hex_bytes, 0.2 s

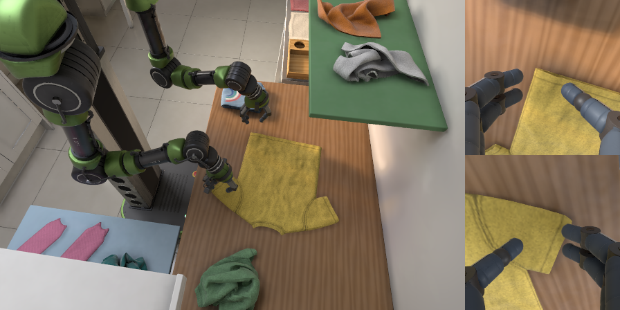R -42 911 412, 0 100 0, -92 0 40, 41, tips 0 -30 145, 12 28 147, -12 28 147. L 89 878 695, 0 100 0, 100 0 -4, 41, tips 0 29 146, 12 -29 147, -12 -29 147. Base. Camera 1766, 0 86 51, 100 0 0

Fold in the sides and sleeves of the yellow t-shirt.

7E780088F7FF8007D1B0980080E8028007EF7FF8007EF7FF76081392F802808854ADE800800800800800800800800800800800800
